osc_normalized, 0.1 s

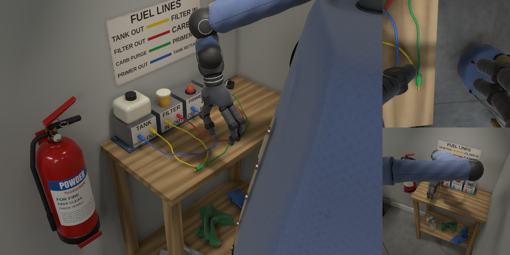R 416 -603 131, -19 7 -98, -90 39 20, 78, tips 0 -51 176, 15 50 178, -15 50 178. Base. Camera 64 424 919, 34 -75 -57, -92 -39 -4

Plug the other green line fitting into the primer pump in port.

[-0.008, 0.032, 0.002, -0.001, 0.001, 0.026, -0.03, 0.000, 0.000, 0.000, 0.000, 0.000, 0.000, 0.000, 0.000, 0.000, 0.000, 0.000, 0.000]
